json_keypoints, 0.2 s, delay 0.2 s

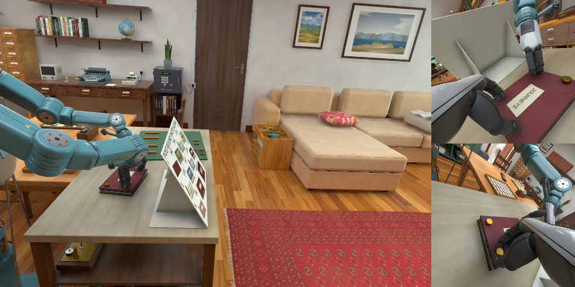R 493 -150 841, 0 0 -100, -3 100 0, 13, tips 15 31 125, 24 58 126, 6 60 126. L 552 -7 842, -21 -27 -94, -66 74 -6, 58, tips 18 -10 124, 21 -83 125, 5 -85 125. Base. Camera 293 -1109 1388, 49 79 -36, 86 -51 6
{"right": {"points": [493.2, -150.4, 961.0, 494.0, -166.6, 841.0, 492.9, -133.7, 841.0], "thumb": [15.2, 30.8, 124.6], "index": [24.4, 57.7, 126.3], "middle": [6.1, 59.7, 126.0]}, "left": {"points": [577.0, 25.4, 954.5, 525.6, 22.1, 839.3, 577.8, -36.4, 844.4], "thumb": [18.2, -10.5, 124.0], "index": [21.2, -83.4, 125.5], "middle": [5.1, -84.6, 125.2]}, "base": [0.0, 0.0, 0.000]}

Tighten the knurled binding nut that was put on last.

{"right": {"points": [494.3, -150.8, 959.1, 493.3, -161.6, 839.2, 496.0, -141.8, 839.0], "thumb": [19.1, 65.5, 109.2], "index": [21.0, 41.7, 118.6], "middle": [5.3, 42.1, 116.6]}, "left": {"points": [576.0, 26.5, 947.7, 524.1, 23.9, 832.7, 576.3, -34.6, 837.3], "thumb": [15.3, -10.0, 124.1], "index": [21.1, -83.6, 125.5], "middle": [4.5, -83.3, 124.9]}, "base": [0.2, 0.1, 0.000]}
